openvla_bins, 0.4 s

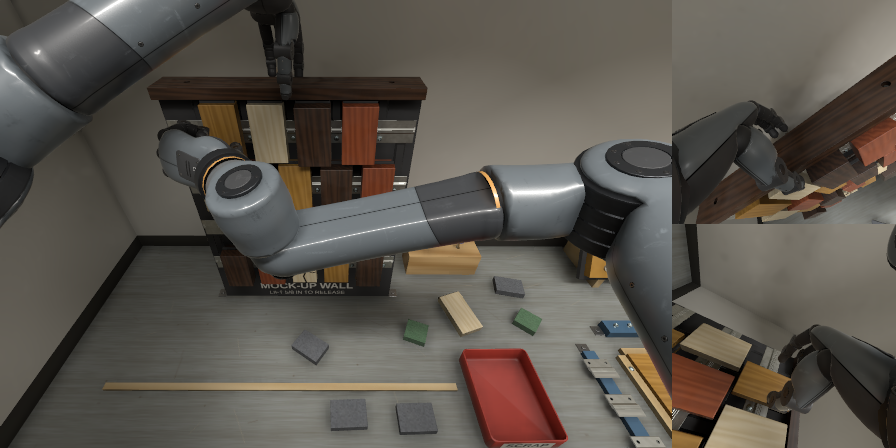R -186 -116 476, 0 -53 85, -99 -11 -8, 30, tips 17 14 123, 26 77 125, 6 44 74, -13 40 65. L -73 -226 496, 0 77 64, 0 64 -77, 72, tips 17 -4 124, 28 -91 125, 6 -93 125, -17 -93 121. Base. Head 0 40. Camera 677, 0 -77 -64

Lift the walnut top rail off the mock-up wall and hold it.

128 128 128 128 128 128 100 128 123 128 128 133 128 128 128 129 128 128 129 128 131 131 128 128 128 202 128 128 128 128 128 128 128 128 128 128 128 128 128 128 128 128 128
